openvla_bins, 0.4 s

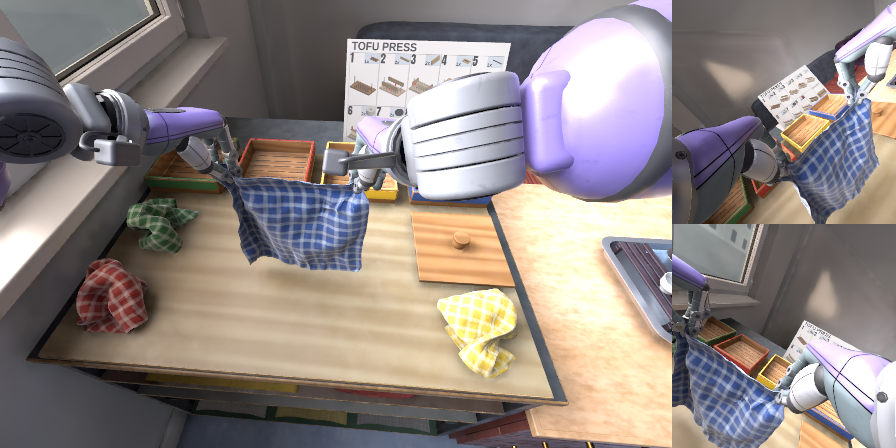R 33 -58 411, -18 47 87, -3 -88 47, 0, tips 15 42 124, 22 50 125, 4 47 125, -13 47 122. L -153 -67 420, 19 54 82, -40 80 -43, 0, tips 14 -49 123, 23 -52 126, 6 -52 127, -13 -47 122. Base. Head 0 50. Camera 539, 0 -64 -77

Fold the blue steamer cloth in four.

128 134 141 124 129 119 1 128 128 128 128 128 128 128 128 128 128 128 128 128 134 141 125 109 101 0 128 128 128 128 128 128 128 128 128 128 128 128 128 128 128 128 128
